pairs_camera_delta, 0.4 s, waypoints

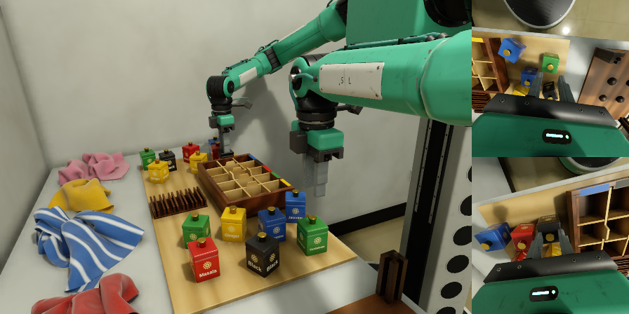R -39 -33 1064, 6 93 36, 33 32 -89, 32. L 151 56 594, 6 93 36, 27 34 -90, 32. Base. Camera 1187, -6 -93 -35

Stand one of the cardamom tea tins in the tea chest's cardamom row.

R: position x=+0 y=+1 z=+0 rotation rx=+0.0 ry=+0.0 rz=-0.1 grip=-32 | L: position x=+0 y=+42 z=+16 rotation rx=-0.2 ry=-0.1 rz=+0.3 | base forward=+0 left=+0 turn_left=+0.0
